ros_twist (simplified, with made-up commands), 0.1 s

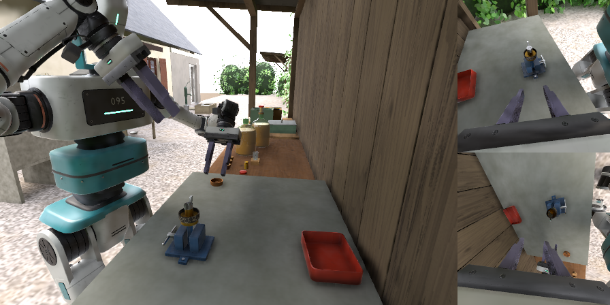R 385 -58 398, 37 46 -81, -93 15 -33, 52. L 367 185 168, 11 -63 -77, -98 -18 0, 52. Base. Camera 793 -497 473, -46 84 -28, 88 48 0

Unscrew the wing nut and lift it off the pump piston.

right_twist: {linear: {x: 0.016, y: 0.050, z: -0.208}, angular: {x: -0.62, y: 0.23, z: 0.32}}
right_gripper: {position: 0.052}
left_twist: {linear: {x: 0.000, y: 0.000, z: 0.000}, angular: {x: 0.00, y: 0.00, z: 0.00}}
left_gripper: {position: 0.052}
cmd_vel: {linear: {x: 0.000, y: 0.000}, angular: {z: 0.00}}
